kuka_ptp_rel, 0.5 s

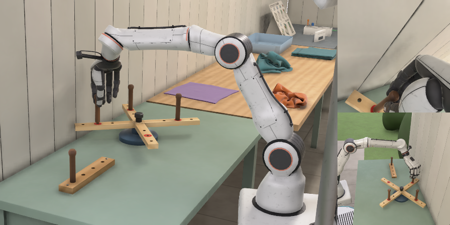R joints 14 25 72 -55 72 44, 722 -267 959, 4 -4 -100, 40 -92 5, 6, tips 23 51 176, 30 83 179, 6 73 176, -18 73 172, -39 76 155. Torso joints 326. Camera 226 1677 1548, 11 -95 -30, -99 -13 4

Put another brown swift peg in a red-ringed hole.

PTP_REL {A1 0.02, A2 0.07, A3 0.89, A4 0.03, A5 -0.96, A6 0.94}
GRIP(0.0)
SET_thumb({thumb_x -1.2, thumb_y 0.2, thumb_z 0.3})
